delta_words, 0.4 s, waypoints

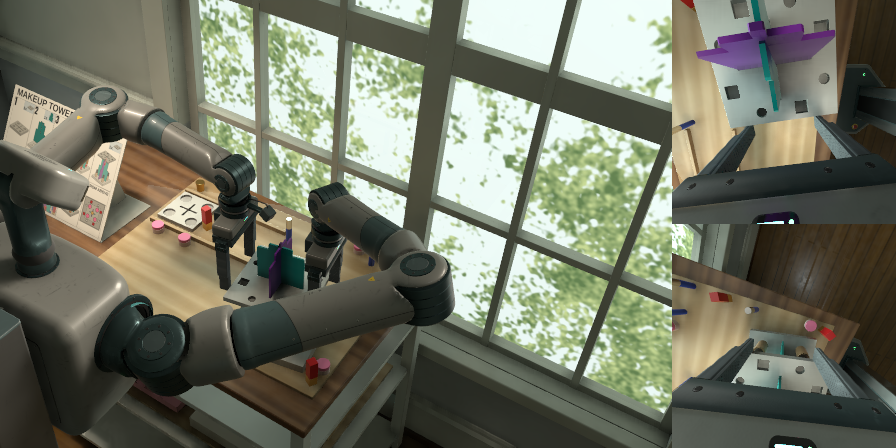R 32 1203 1198, 0 100 0, -36 0 -93, 111. L -166 1202 1275, 0 100 -1, -36 -1 -93, 110. Base. Camera 1372, 3 64 77, 100 -5 0

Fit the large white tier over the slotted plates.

R right 3 up 1 near 2 tipaway 0 close 1 L left 4 up 1 away 1 tipaway 0 close 1 B500500500
